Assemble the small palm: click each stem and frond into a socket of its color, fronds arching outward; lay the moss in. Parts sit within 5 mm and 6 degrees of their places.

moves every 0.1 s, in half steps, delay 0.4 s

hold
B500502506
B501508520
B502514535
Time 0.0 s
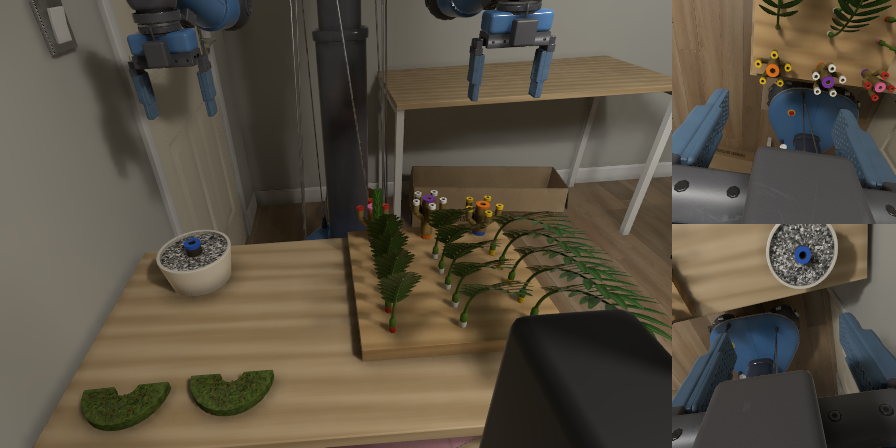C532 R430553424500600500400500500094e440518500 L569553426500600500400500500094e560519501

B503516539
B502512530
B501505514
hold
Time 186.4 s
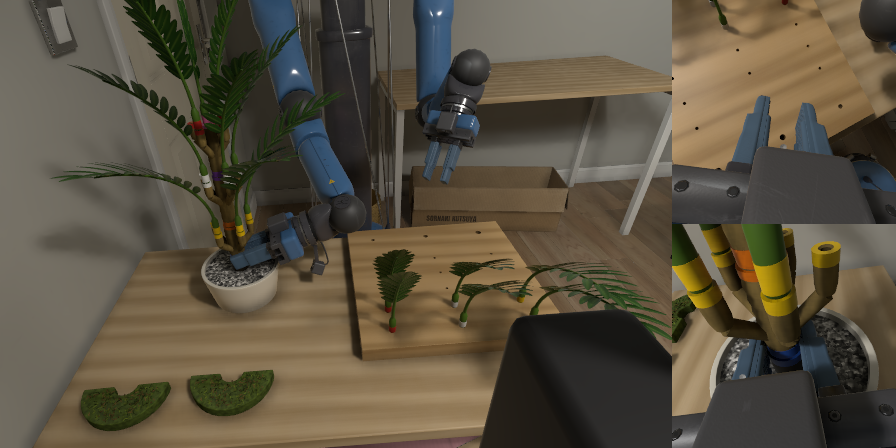C532 R444617405405526483482500598029e475573486 L544594430465577447417500555026e563592529

hold
hold
hold
R501496504500500500521
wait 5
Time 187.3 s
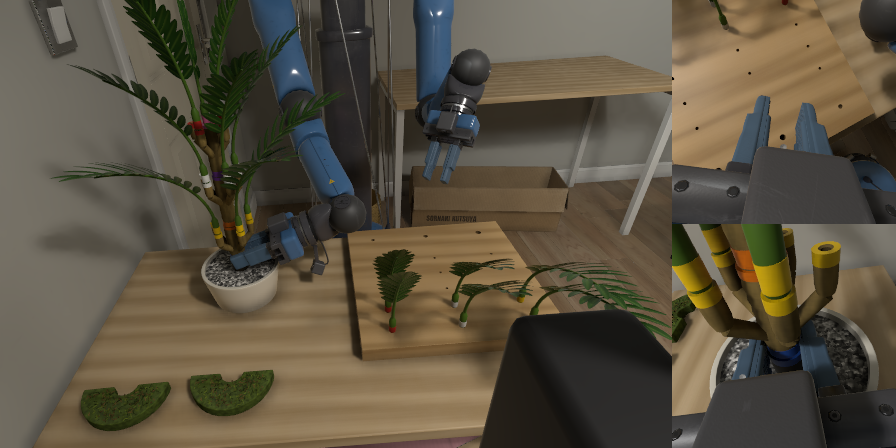C532 R444617405405526483482500598029e475573486 L544594431465577447417500555026e563592529

R507502504
R529498506
R544494507
R546490507
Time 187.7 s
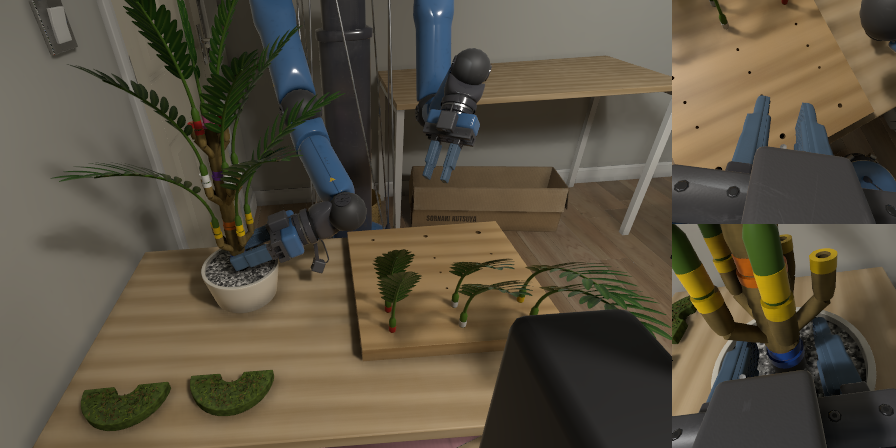C532 R444616406405526483482500598050e475573486 L544594431465577447417500555026e563592529

R538490507500496500500 L496502493498496501500
R527490506500488500500 L483510472497488503500
R516492505500478500474 L468520449493480504500
R512494505499470498500 L456528430489474505500
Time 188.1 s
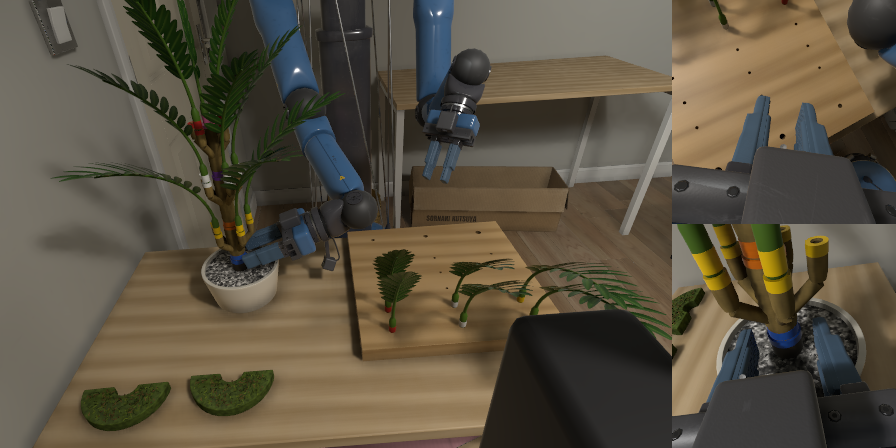C532 R451616407405526483482500598050e478572486 L544594431465577447417500555026e563592529

R509494508501466498500 L449534421487468504500
R509492508502464499500 L450534417487464504500
R508492506500464500500 L451534415485466505500
R508492506499464498500 L453534414485466505500
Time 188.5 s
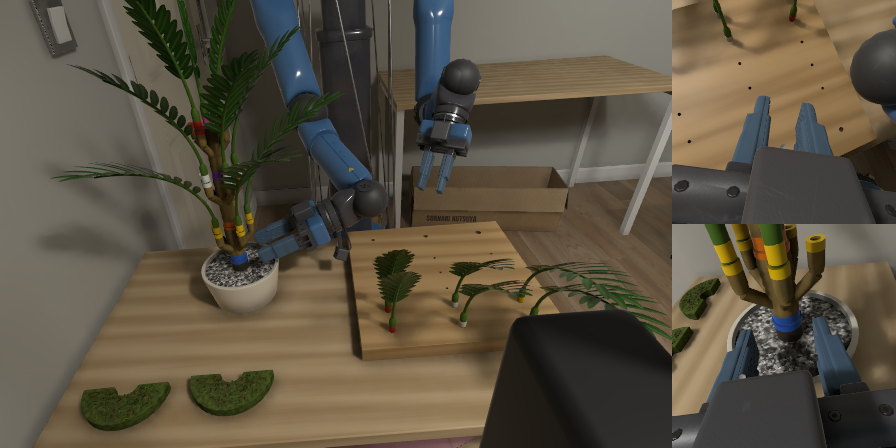C532 R456614408408527471470500596050e478577493 L539598423470574440411500546026e561592528

R508494506500464500500 L456532424486468502500
R508494506500464500500 L461524441488474502500
R509494508501464498500 L468518457492480500500
R509492510502464499500 L474514468494484500500
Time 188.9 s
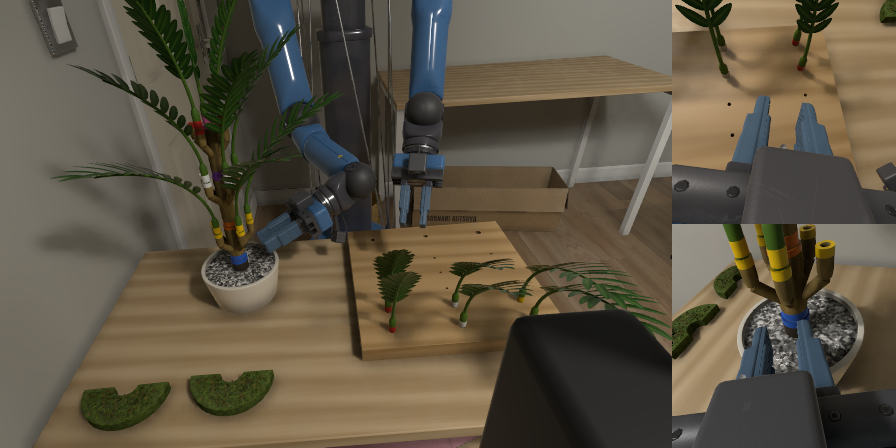C532 R458613409420529448446500584024e472588510 L528606404484567427402500522026e556590523

R509494508500462500500 L477512473494488500500
R509496508502462499500 L478510477494488500500
R511496509502464499500 L480508481496490499500
R511494509502464499500 L489504491
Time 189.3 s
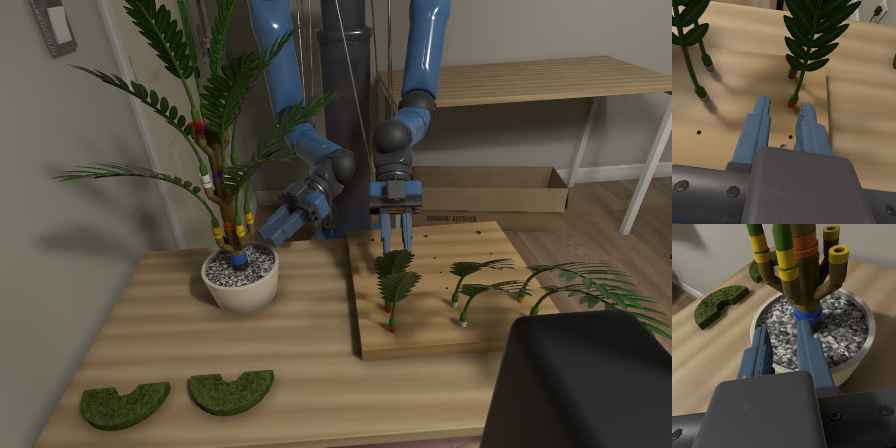C532 R460611411437530428425500566024e464593524 L520611392498561421400501503026e549585514

R512494511502464499500
R512494513502464499500 L501500502
R512494513502464499500
R512494511502464499500
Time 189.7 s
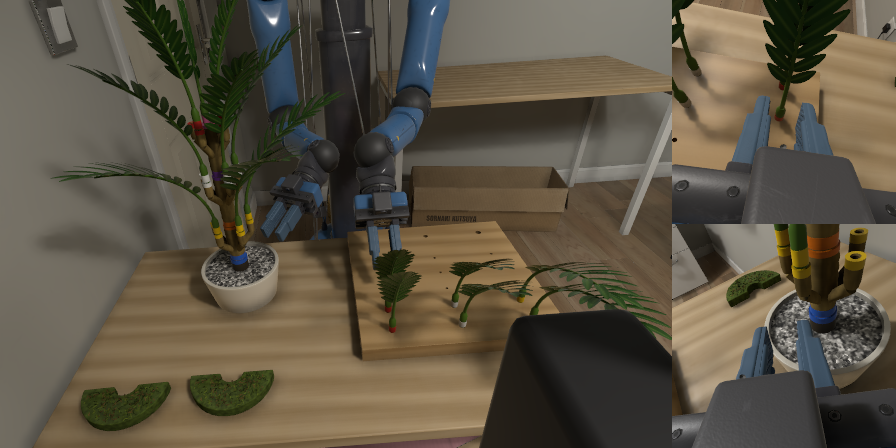C532 R463610413460532414409500542024e458596536 L516613387504558419400501496026e544581509

R510494512502464499500
R510494514502464499500
R513494515502462499500
R513494515502462499500
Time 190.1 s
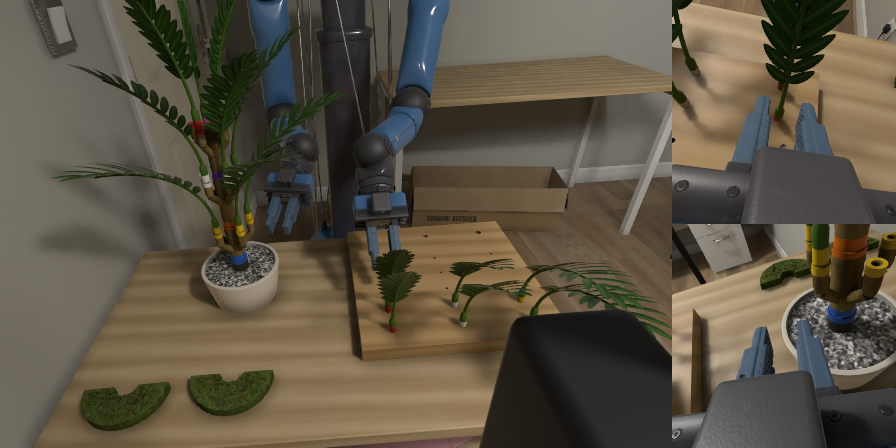C532 R465609416485533407401500516024e454596546 L516613387504558419400501496026e544581509

R513494515502464501500
R513494515502462501500
R513494515500462500500
R513492517500462500500
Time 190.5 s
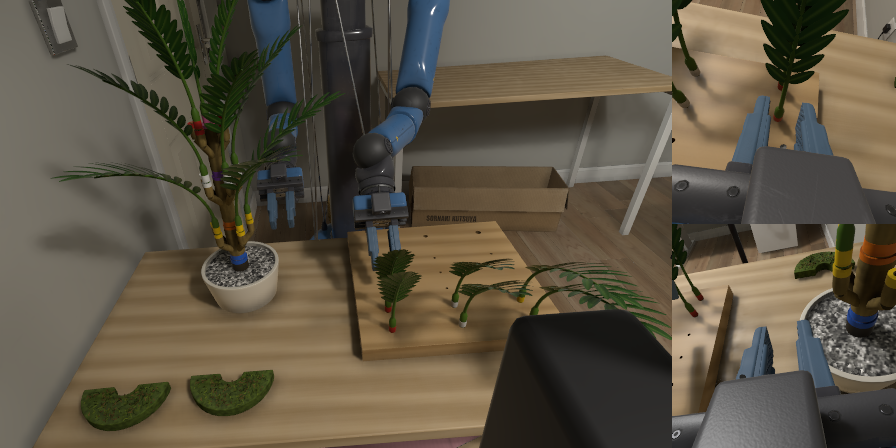C532 R468608418511535407401500488024e454595552 L516613387504558419400501496026e544581509

R513494517502462501500
R512494517502462501500
R510494518501464502500
R510494520501464502500
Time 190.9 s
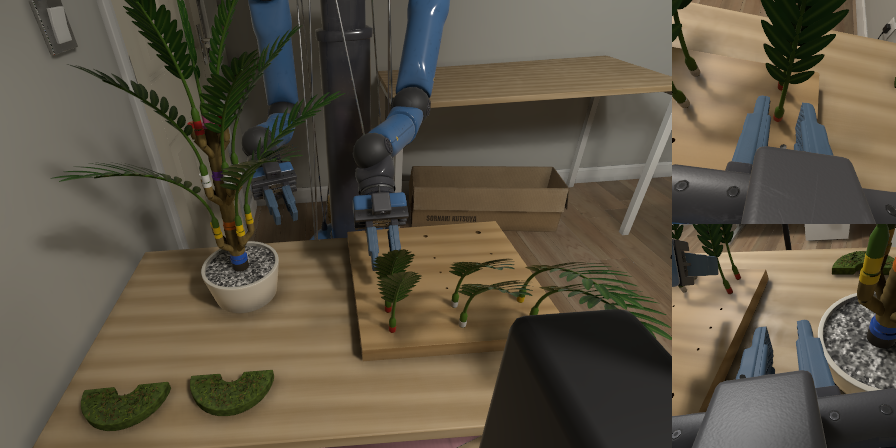C532 R470607422536536414408500461024e456596552 L516613387504558419400501496026e544581509

R510494520502464501500
R508496519502464501500
R507494517502466501500
R506496513502474501500
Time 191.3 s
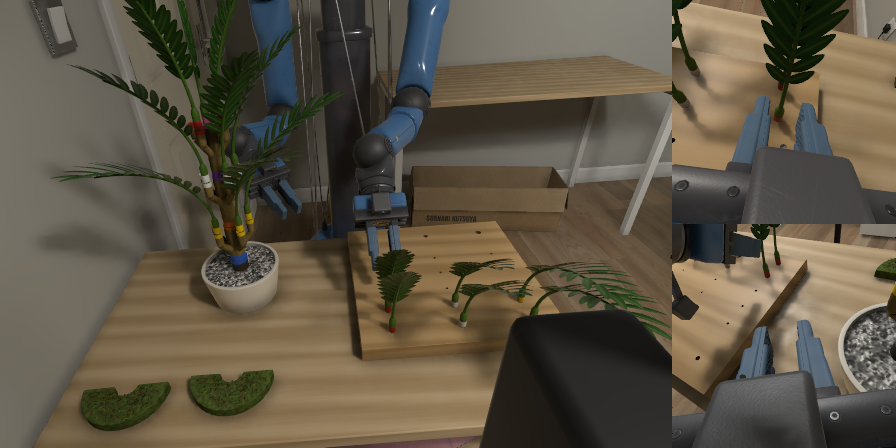C532 R472605426558537428422499437024e456596546 L516613387504558419400501496026e544581509

R503498510500484500500
R502498506500492500500
hold
hold
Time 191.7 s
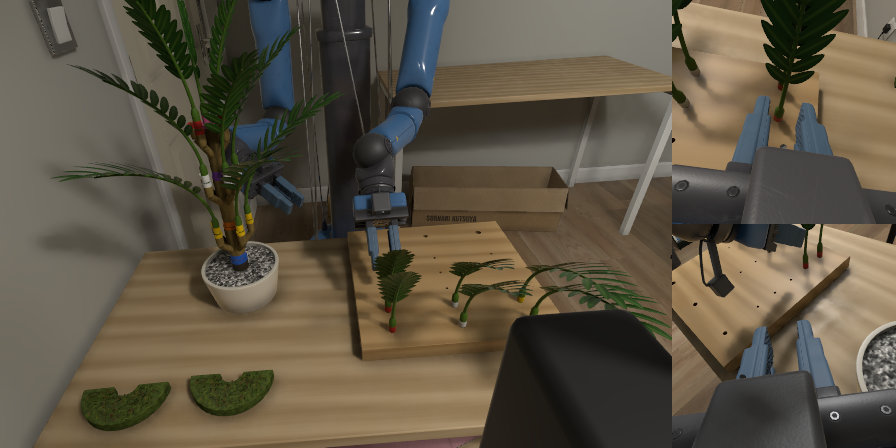C532 R474604430575539446441500419024e454596538 L516613387504558419400501496026e544581509

hold
L501508489498498501500
L502516479
L501518475500498500500
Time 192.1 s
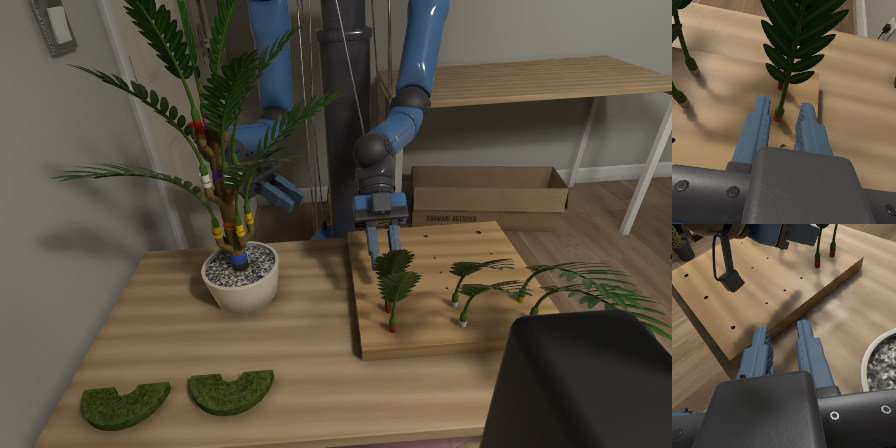C532 R474604431577539450446500416024e453596535 L516613387504558419400501496026e544581509

L501516475
L502514479
L501512483
L502510485
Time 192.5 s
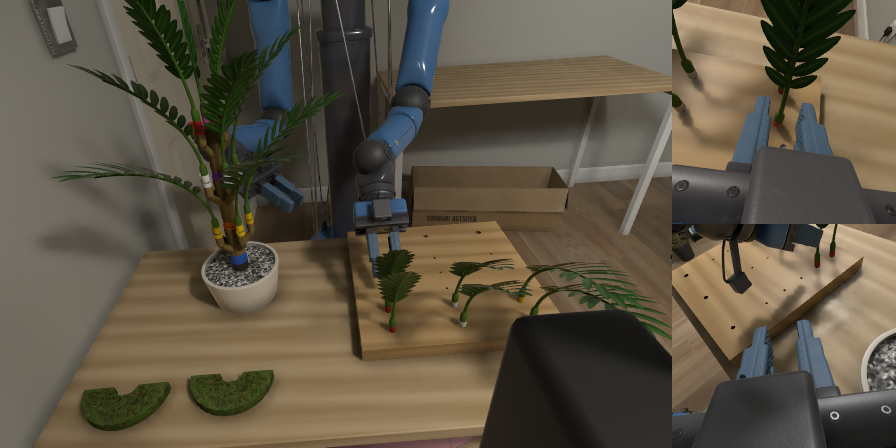C532 R474604431577539450446500416024e453596535 L516616384505558418400501495026e543580507

L500508487
hold
hold
L502500501
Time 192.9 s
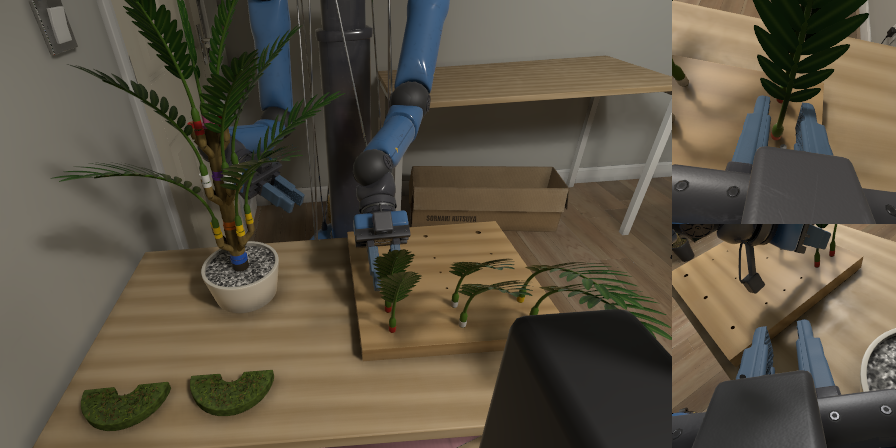C532 R474604431577539450446500416024e453596535 L516619379505558418400501494026e542576502

hold
L500500500
hold
L500500500499500498474
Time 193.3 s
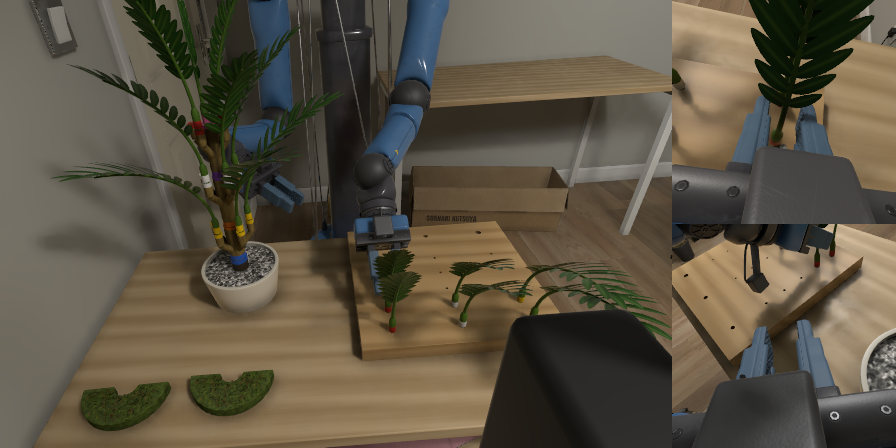C532 R474604431577539450446500416024e453596535 L516620378505558419400501494026e541574500

hold
hold
hold
hold
hold
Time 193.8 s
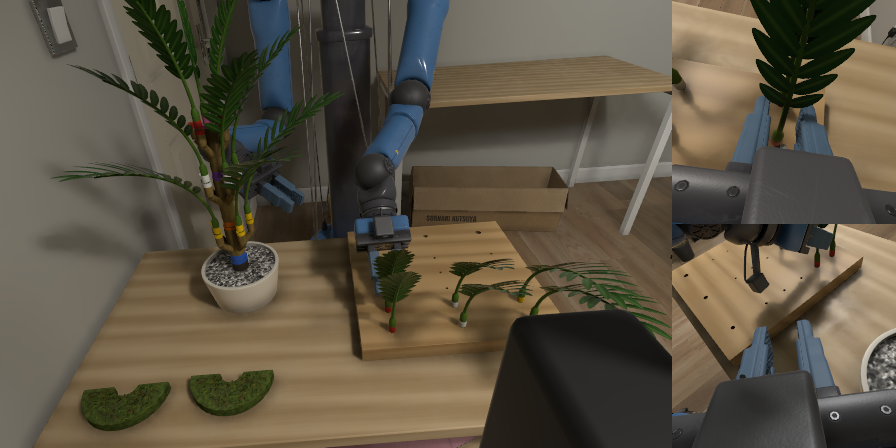C532 R474604431577539450446500416024e453596535 L516620378506558418400501494026e541574500

hold
hold
L501498502498500501500
L501494504494500502500
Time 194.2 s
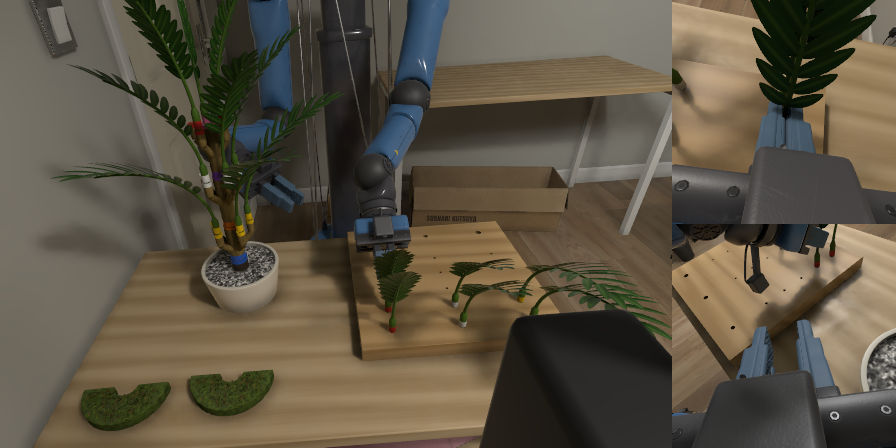C532 R474604431577539450446500416024e453596535 L516620378506558418400502494004e541574500

R505500503500496500500 L499482504492500502500
R512502505500488500500 L499464502
R520502504500480500500 L499454502
R525504507501474502500 L499456502
R530506508501468502500 L497464509500506500500
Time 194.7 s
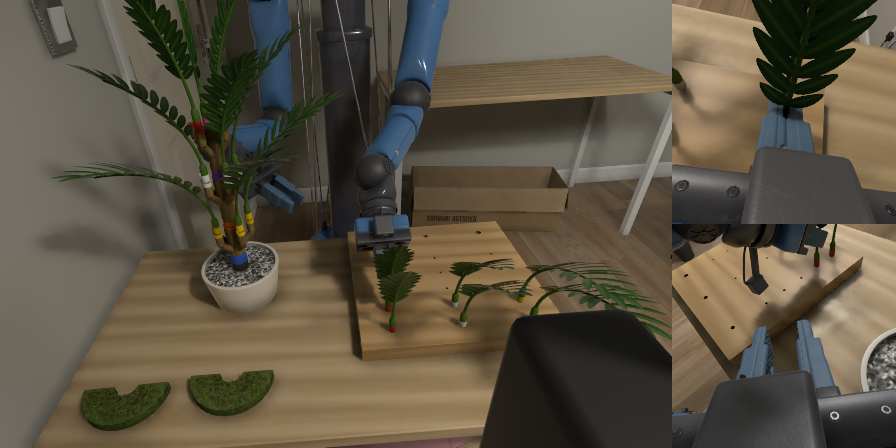C532 R474604431577539450446500416024e453596535 L516619379505555417400500494004e542575501

R530506508500466500500 L491474524500516500500
R530504508500468500500 L485482540500524500500
R530504510501468502500 L482488551500532500500
R528504510501468502500 L478490557500536500500
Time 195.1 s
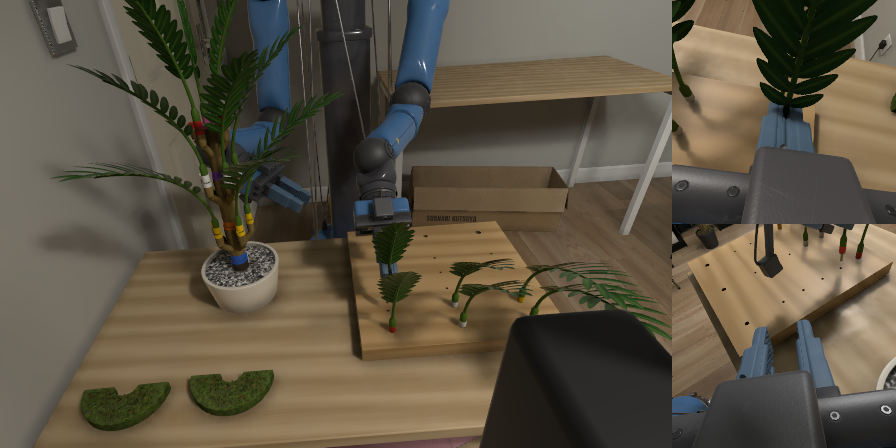C532 R479605432584540464460500408024e451595530 L516610379504554416400500495004e542577503

R526504509501468502500 L476494559500536500500
R523504508501472502500 L476496559500536500500
R518504505500480500500 L479494561500536500500
R509502503500488500500 L477492561500536500500
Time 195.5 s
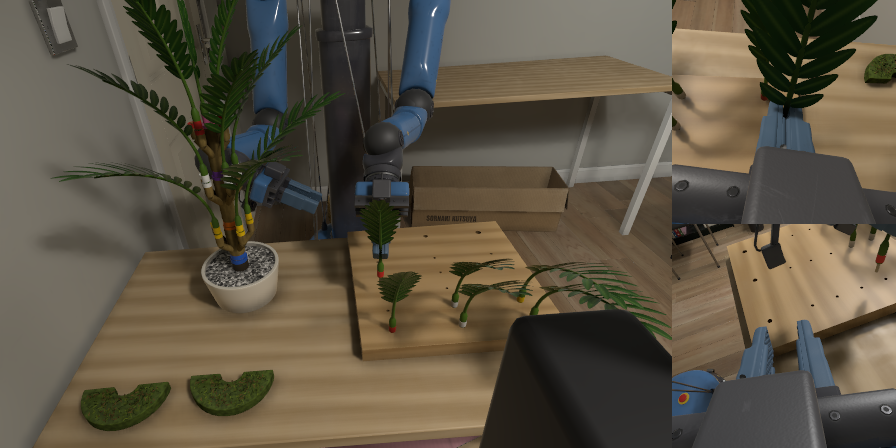C532 R486606434591540486485500401024e450593521 L512606389487555417401500515004e546583511

L477492561500538500500
R501500502 L479492563500538500500
L477492563500536500500
L477494561502536499500
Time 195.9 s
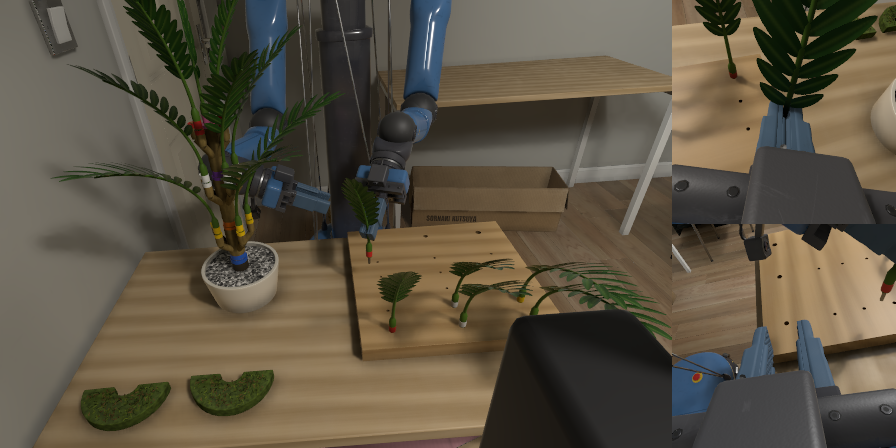C532 R490607435591540503503500400024e450590512 L507605402466555424409501541004e551588521

L479494563502536501500
L477494561501536502500
L476498559500536500500
L478498551500532500500
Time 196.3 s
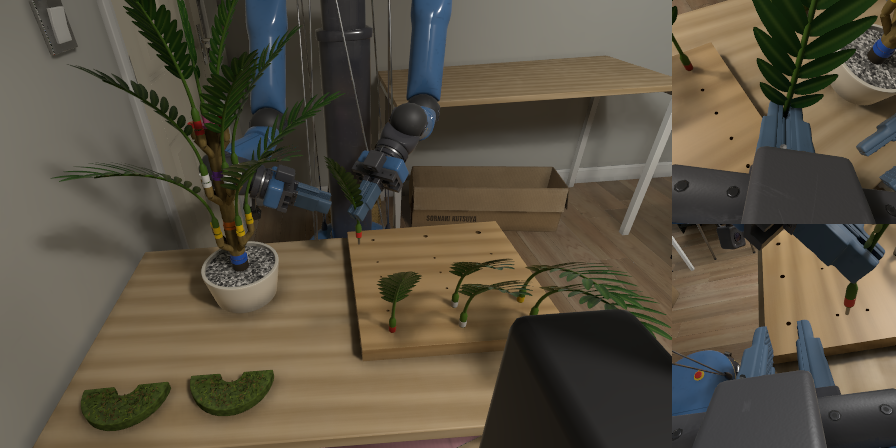C532 R491607435591541504504500400024e450590512 L502603416446555436424501565004e555591528

L481498539502524499500
L487500525502514499500
L495502510500506500500
hold
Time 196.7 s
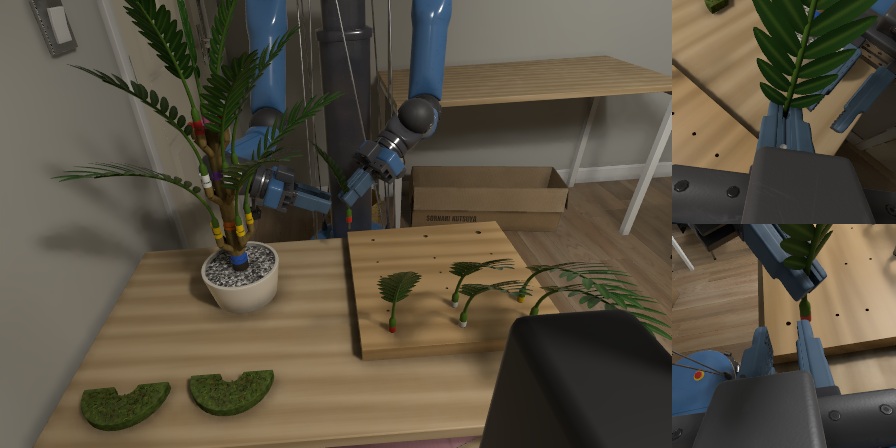C532 R491607435591541504504500400024e450590512 L497602430431555453444501583004e557593531

hold
hold
R515506500
R532514501502500499500
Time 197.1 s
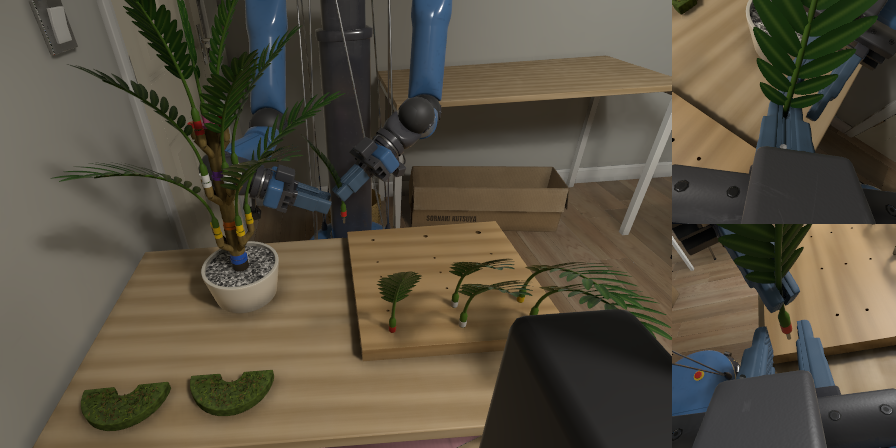C532 R491607435591541504504500400024e450590512 L495602434427555460452500588004e557593532

R534516502
R530512501
R525510501
R519508500
R509504501
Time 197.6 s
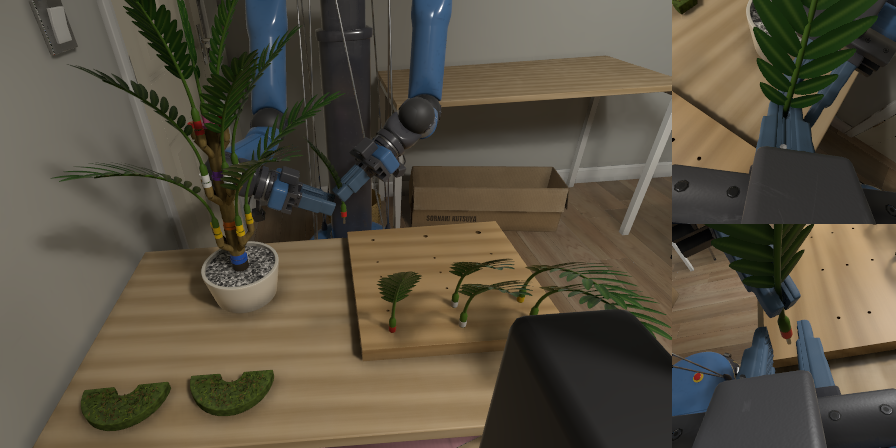C532 R494609435591540504504500400024e451590512 L495602434427555460452500588004e557593532

R502500501
hold
R500498500500500500476
hold
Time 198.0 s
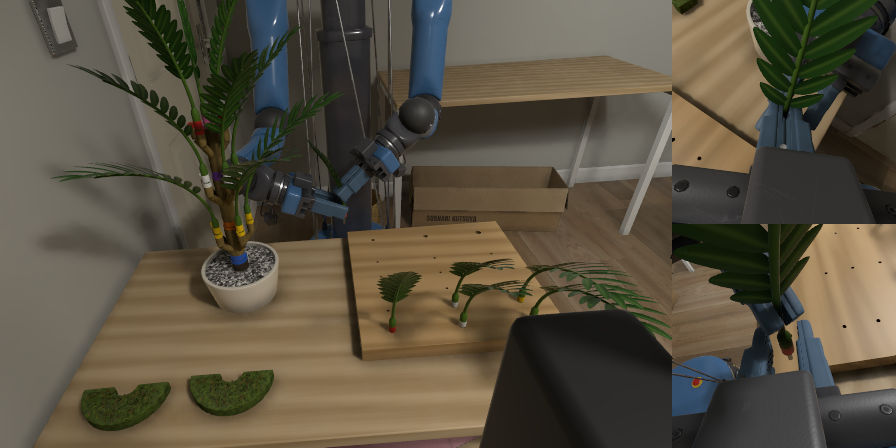C532 R499612435591540504504501400024e453591513 L495602434427555460452500588004e557593532

hold
hold
hold
hold
L500498500500500500514
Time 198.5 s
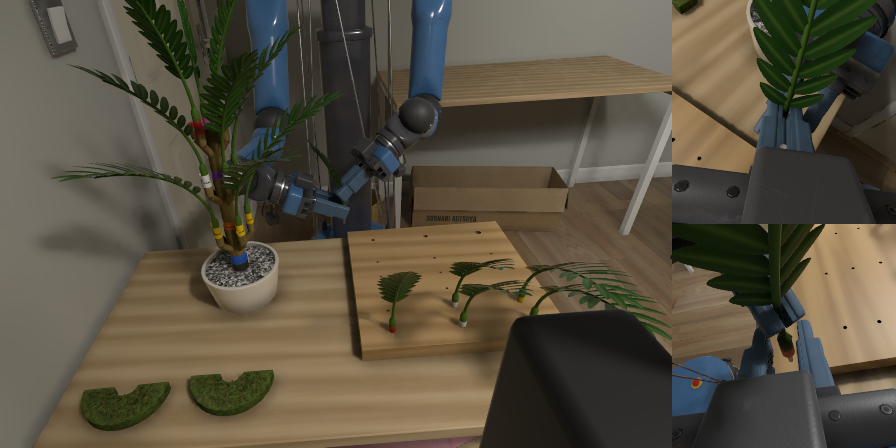C532 R500612436591540504504501400023e453591513 L495602434427555460452500588004e557593532

hold
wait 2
R500500500
hold
L503498503500500500540
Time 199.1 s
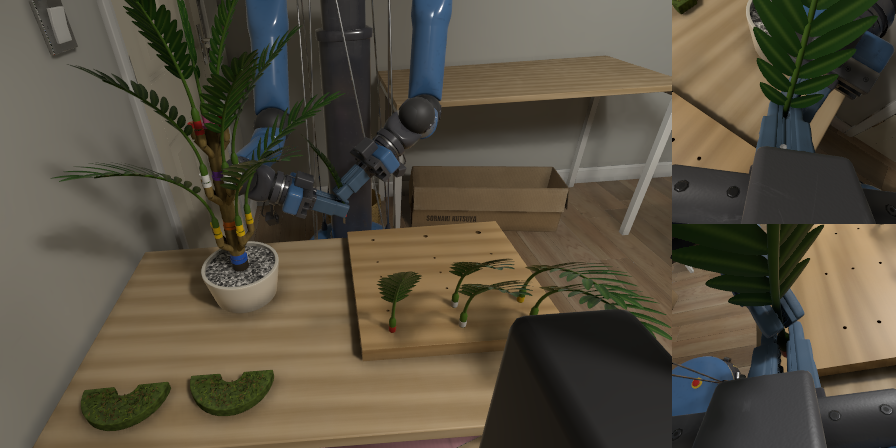C532 R500611435591540504504501400010e453591513 L495602434427555460452500588004e557593532

L513486509500500500540
L526470515499500502540
L532456517497500505529
L532444517496500507500
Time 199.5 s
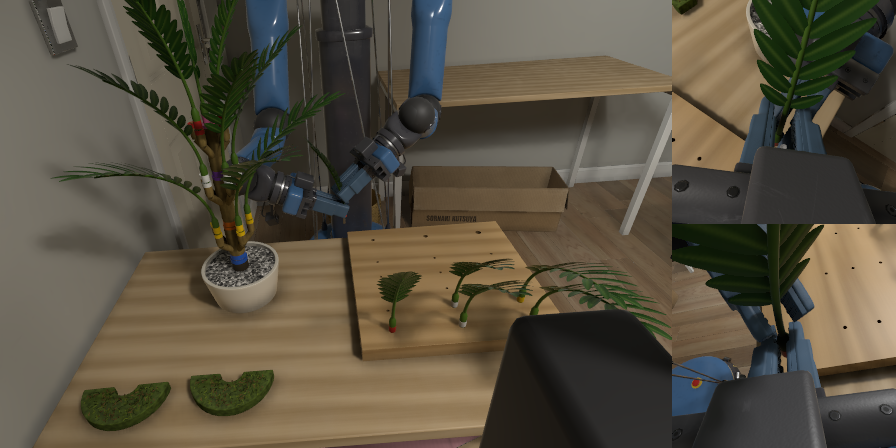C532 R500612436591540504504501400010e453591513 L495602434427555460452500588018e557593532

L526430517493500512500
L523426514492500515500
L520432511493500512500
L515446508495500510500
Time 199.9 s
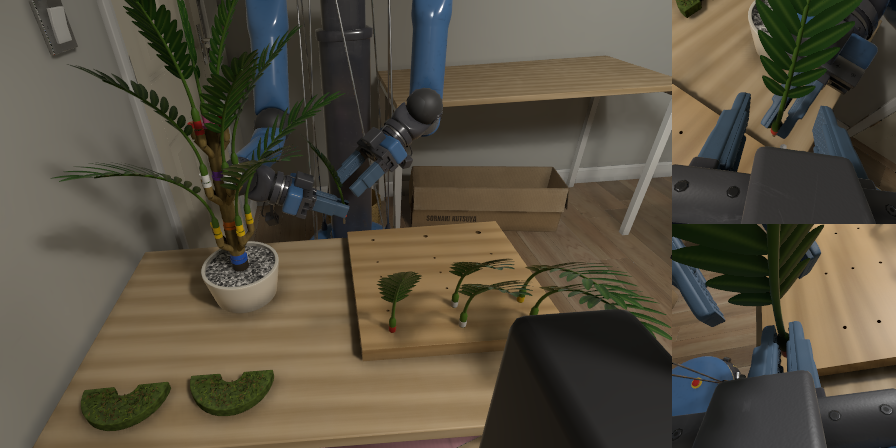C532 R500612435591540504504501400010e453591513 L500596437426553459452500588058e558593534

L507470504
L502492501499502502500
hold
L500500500
